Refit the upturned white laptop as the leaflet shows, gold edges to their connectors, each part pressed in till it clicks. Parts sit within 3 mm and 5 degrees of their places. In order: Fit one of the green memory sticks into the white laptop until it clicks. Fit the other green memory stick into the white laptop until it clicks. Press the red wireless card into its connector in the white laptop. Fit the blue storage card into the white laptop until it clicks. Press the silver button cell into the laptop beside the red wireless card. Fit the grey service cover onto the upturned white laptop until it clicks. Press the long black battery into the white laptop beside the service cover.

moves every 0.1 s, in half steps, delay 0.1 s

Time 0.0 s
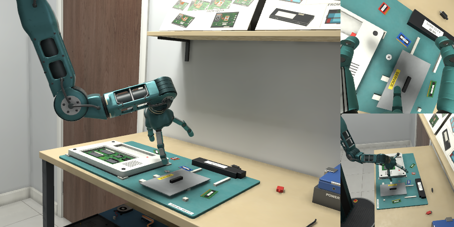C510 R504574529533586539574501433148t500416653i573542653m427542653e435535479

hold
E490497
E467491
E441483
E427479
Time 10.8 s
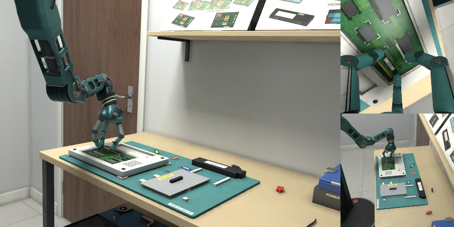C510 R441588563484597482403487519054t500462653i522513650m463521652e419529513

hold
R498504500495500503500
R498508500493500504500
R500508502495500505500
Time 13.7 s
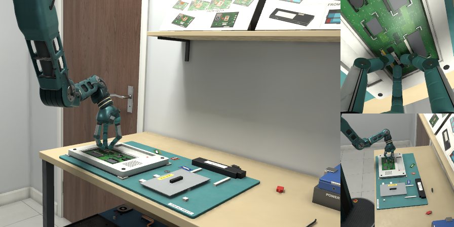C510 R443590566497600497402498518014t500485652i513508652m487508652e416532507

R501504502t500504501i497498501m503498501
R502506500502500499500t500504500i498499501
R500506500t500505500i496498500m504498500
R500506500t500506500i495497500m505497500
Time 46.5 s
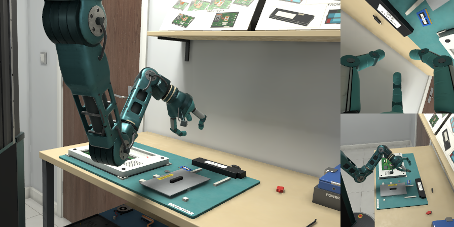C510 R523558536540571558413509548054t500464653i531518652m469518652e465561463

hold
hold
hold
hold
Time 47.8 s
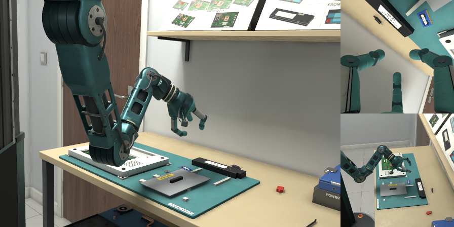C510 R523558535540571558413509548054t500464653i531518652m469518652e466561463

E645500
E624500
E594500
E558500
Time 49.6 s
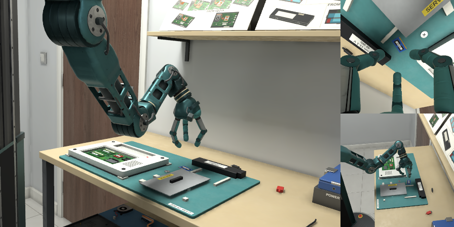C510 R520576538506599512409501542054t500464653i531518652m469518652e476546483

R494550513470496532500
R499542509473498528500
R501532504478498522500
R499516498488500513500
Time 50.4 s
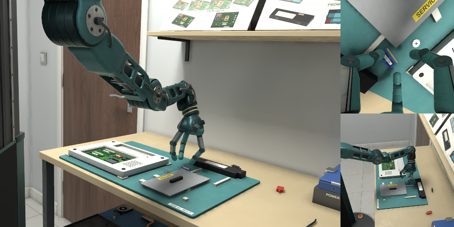C510 R518589539480597486410488541054t500464653i531518652m469518652e484528496

R498514501
R500524500
R500526500
R500520500
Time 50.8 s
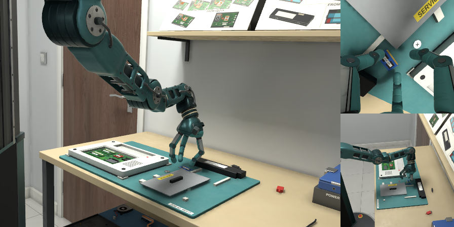C510 R517592539480597485409488541054t500464653i531518652m469518652e484528496

R500516500
R500512500
hold
hold
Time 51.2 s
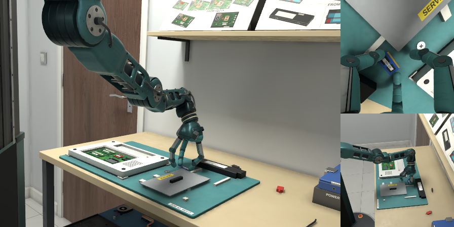C510 R517595539480597485410488541054t500465652i531518652m469518652e484526496

R500504500500498500500
Rt500505500i496498500m504498500
hold
Rt500505500i496498500
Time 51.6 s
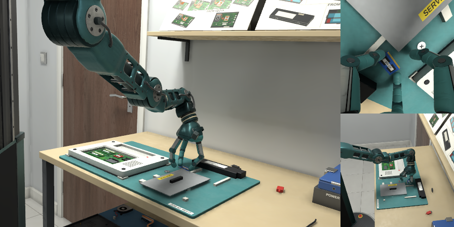C510 R518595539481597485409488540053t500465652i530517652m470518652e484526496

Rt500505500i496498500m501500500
Rt500505500i496498500m499500500
Rt500503499i497498499m504498499
Rt500506498i494497498m508495498
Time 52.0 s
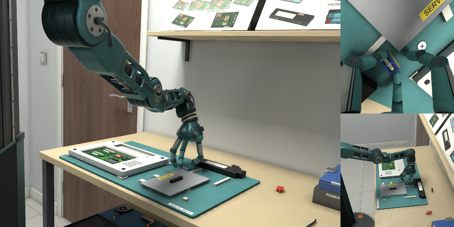C510 R518595539481597486409489540045t500470653i525515652m471517652e484526496

Rt500508497i491495496m512493496
hold
hold
R497494499i499499500
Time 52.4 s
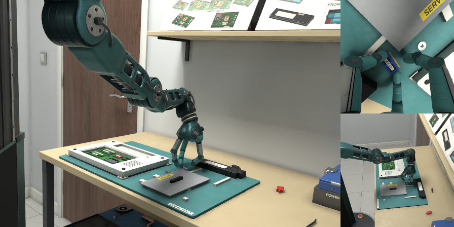C510 R518595539481597486409488540039t500470653i517510649m472516652e484526496

R497482499
R501468502502500499500
R500460506506502498500
R492458518516512498500
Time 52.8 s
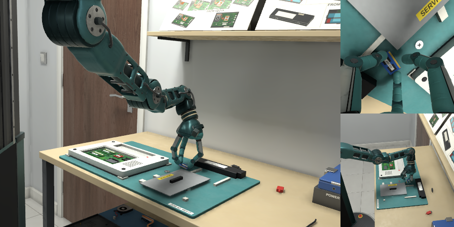C510 R517593539481597486409488540038t500470653i516509649m472516652e484528495

R482464535529524497500
R470476559546542497500
R458486577561560497500
R450486585572576503500
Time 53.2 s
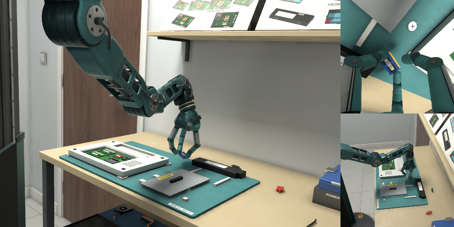C510 R514585548483598509417481552038t500470653i516509649m472516652e481534492

R449478583575584511500
R451470571573588520500
R452466558566590530500
R451468539557592540500
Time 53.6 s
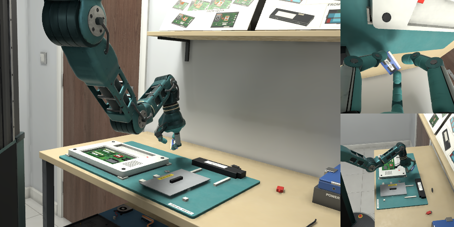C510 R504580566500578562457444571038t500470653i516509649m472516652e473546484

R451472522549592547500
R445478503538592556500
R441486487527592562500
R432496469512590568500
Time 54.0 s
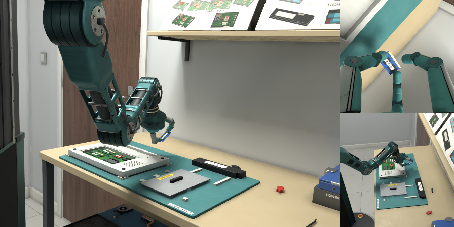C510 R494573572527557578523418552038t500470653i516509649m472516652e466553478

R421504454501588573500
R408510438486584577500
R399514424475578577500
R401514419467568569500
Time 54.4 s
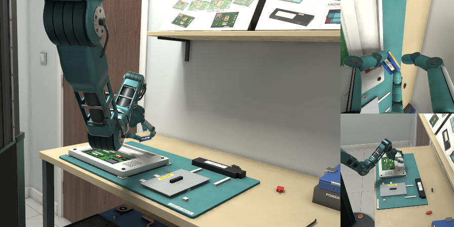C510 R478574562538573557582445515038t500470653i516509649m472516652e460555476

R410516422463556558500
R432524439469540541500
R458536459478524526500
R480544478486512514500
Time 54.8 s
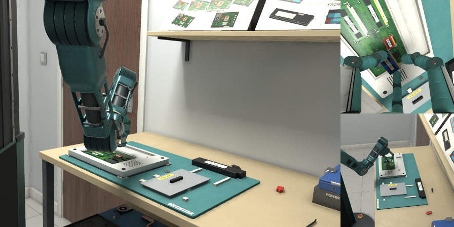C510 R458578546520595525598483485038t500470653i516509649m472516652e457556474

R493546488491504506500
R500538496
R502528499
hold
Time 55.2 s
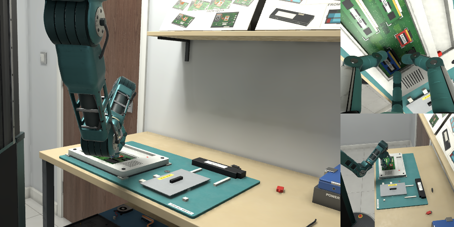C510 R455587543515597517598488481038t500470653i516509649m472516652e457558471

R500504500
R500500500
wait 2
R499502498504500499500
R501506497507500497500
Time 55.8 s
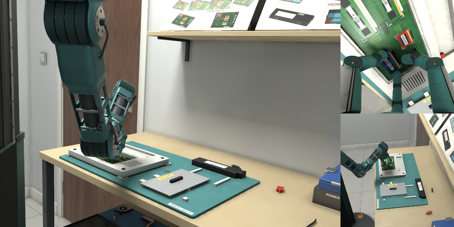C510 R455589543515597517598488481038t500470653i516509649m472516652e457559470

R499508498
R499508498
R500508500
hold
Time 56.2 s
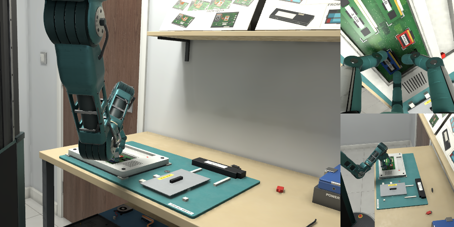C510 R455590543516597520597488481038t500470653i516509649m472516652e456560468

Rt500505498i504502501m508495498
R500502500t500499499i510506502m502499499
Rt500495500i514508503m497502500
Rt500494500i512507502
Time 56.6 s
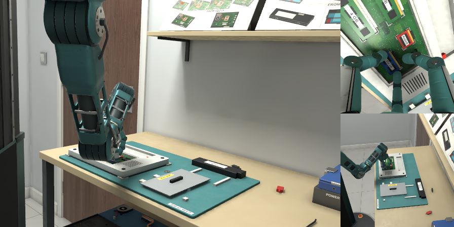C510 R455591543516597520597488481041t500469652i519511650m472516652e456560468

Rt500494501m496503501
Rt500495501i503502501
Rt500498500m499500500
Rt500501500
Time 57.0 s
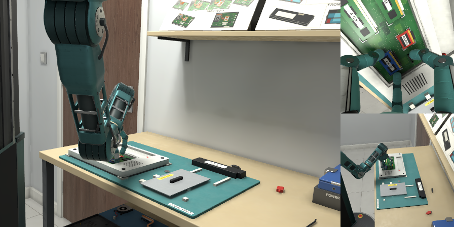C510 R455591543516597520597488481057t500462653i531518652m468518653e456560468

R500494500
R500488500t500503500i497499500m503499500
R499490498495500504500t500508500i493496500m507496500
R497498497488500509500t500512500i489494500m510494500
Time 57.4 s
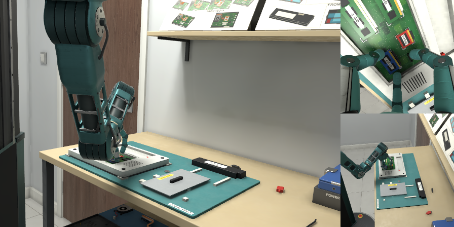C510 R455590543516597520597488481054t500465653i530517653m470518652e456560468

R496502495485500510500t500512500i489494500m510494500
R496502495486500512500t500513500i489494500m511494500
R496500495486500512500
R496500495486500512500t500504498i494497498m505497498
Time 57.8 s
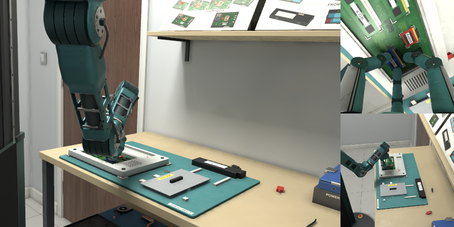C510 R454590541508599510598494482025t500480653i518510653m481511653e458558472

R496500495485500510500t500502500i498499500m502499500
R496502495487500510500t500505500i496498500m504498500
R497502499t500503501
R499506498497500503500t500505500i496497500m504498500
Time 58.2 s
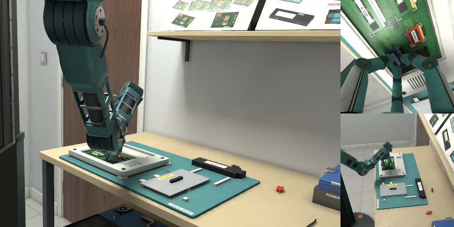C510 R453590540501600500598499482014t500485652i514508653m486508652e460555476

R500506500t500505500i495497500m504498500
R500506500t500505500m504498500
R500506500t500505500i495497500m504497500
Rt500505500i495497500m505497500
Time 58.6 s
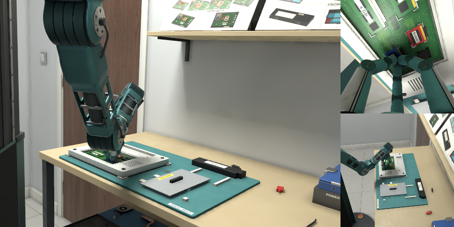C510 R453591540500600500598500482005t500490653i509505653m490506653e460555476

R499506498
Rt500502499i497498499m502499499
Rt500507497i492495496m507496496
Rt500510495i488493493m511493493
R499510496t500511494i486492491m513493492
R499516496
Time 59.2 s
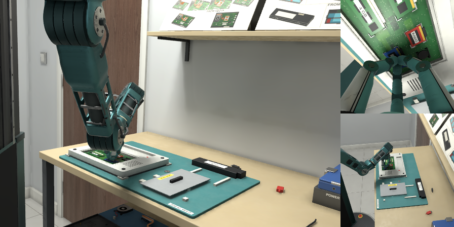C510 R453591541500600501598500482000t500493653i507504653m493504653e460555476

R499524496
R499532496i487493492
R499540496
R499542496
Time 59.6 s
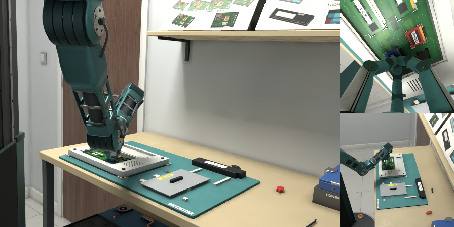C510 R453591541500600501598500482000t500494652i506504652m493504652e460555476

R499536496
R499522496
R499508496
R499504496
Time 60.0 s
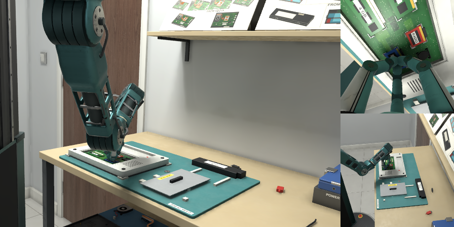C510 R453592541500600502598500482000t500494652i506504652m494504652e460555476

hold
hold
R501484493522506500500
R512462491545512499500i487493493
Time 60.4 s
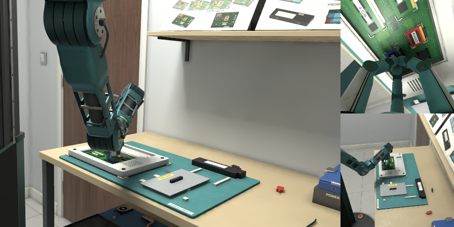C510 R453592540500600500598500482000t500494652i506504652m493504652e460555476

R535450486569524500500t500506497i492495495m508496496
R556450480585534503500t500498499i500500498m500500499
R589460471584550505500t500493500i505503500m495503500
R623474468571564510500i505503500m495503500
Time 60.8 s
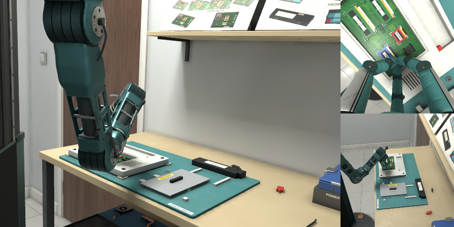C510 R460583539503590543594512469000t500492653i507504653m493504652e459566454

R643492471533574519500
R652504476494576528500t500498500
R637520486453570538500
R613538491424560548500
